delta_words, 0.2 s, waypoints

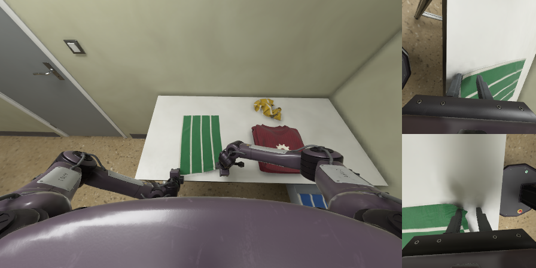R 126 823 258, 0 100 6, 0 6 -100, 31. L -138 811 236, 0 79 62, 0 -62 79, 32. Base. Head 0 57. Camera 1637, 0 84 54, 100 0 0

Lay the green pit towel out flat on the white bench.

R up 1 near 7 tipaway 0 close 1 L up 1 near 7 tipaway 0 open 1 B500500500
